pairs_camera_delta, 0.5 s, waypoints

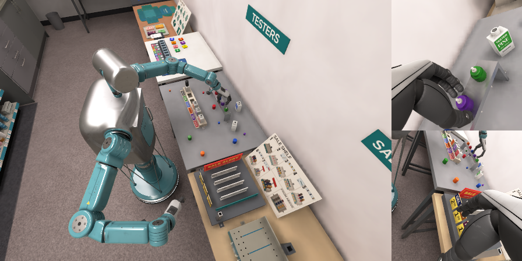R -97 386 860, 2 56 83, 42 -75 50, 96, tips 15 -12 123, 21 106 124, 4 106 125. L 204 -211 1363, 2 56 83, -98 -15 13, 36, tips 15 -22 125, 24 -73 125, 6 -73 125. Base. Camera 1114, -2 -56 -83

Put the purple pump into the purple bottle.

R: position x=+0 y=+0 z=+0 rotation rx=+0.1 ry=+0.0 rz=+0.1 | L: position x=+0 y=+5 z=+6 rotation rx=+0.0 ry=+0.1 rz=+0.0 grip=-28 thumb thumb_x=+0 thumb_y=-9 thumb_z=+0 index index_x=+0 index_y=+9 index_z=+0 middle middle_x=+0 middle_y=+10 middle_z=+0
